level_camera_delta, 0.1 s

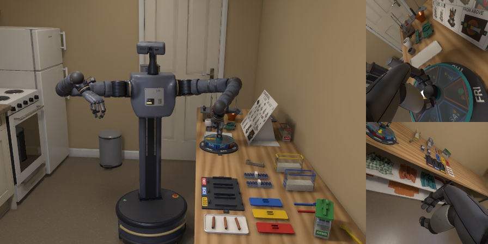R -428 510 1732, 6 100 -1, 89 -6 -45, 15, tips 15 32 124, 23 62 126, 7 62 125, -10 40 66, -22 39 59. L 235 666 1928, 0 100 1, -6 1 -100, 25, tips 15 -26 124, 24 -66 126, 7 -66 126, -10 -43 56, -22 -42 51. Base. Camera 744, 1 29 96, 100 -3 0

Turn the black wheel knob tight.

R500500500500500500501i500500500m500500500r500500500l500500500 L500500500500495500504t500503500i500497500m500497500r500501500l500500500 B500500500
